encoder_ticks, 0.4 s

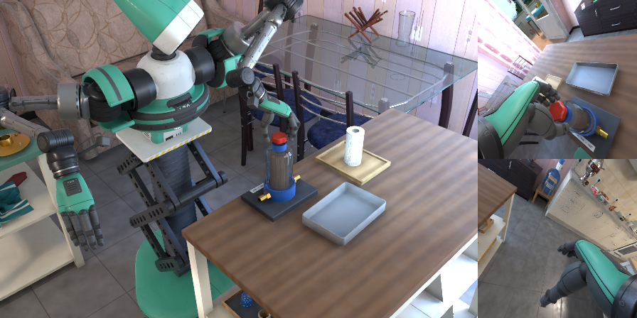R joints 80 120 -65 131 -96 58 -147, 369 -450 210, 0 1 -100, 97 -25 0, 96, tips 15 -12 123, 21 106 124, 4 106 125, -13 107 122, -28 104 102. L joints 148 27 -124 120 100 -91 135, 425 123 230, 0 0 -100, -54 -84 1, 54, tips 15 -13 124, 22 -81 125, 4 -83 125, -13 -80 122, -27 -80 109. Torso joints 229. Base. Camera 1259 -701 968, -64 52 -57, 65 76 -5
2958,3412,1305,3542,951,2710,378,96,15,-12,123,21,106,124,4,106,125,-13,107,122,-28,104,102,3731,2351,642,3416,3181,1013,3581,54,15,-13,124,22,-81,125,4,-83,125,-13,-80,122,-27,-80,109,229,0,0,2048

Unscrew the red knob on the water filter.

2958,3411,1308,3543,952,2713,378,96,15,-12,123,21,106,124,4,106,125,-13,107,122,-28,104,102,3702,2624,685,3586,2945,1211,3067,55,16,-11,124,22,-81,125,4,-82,125,-12,-82,122,-27,-83,109,228,0,0,2048
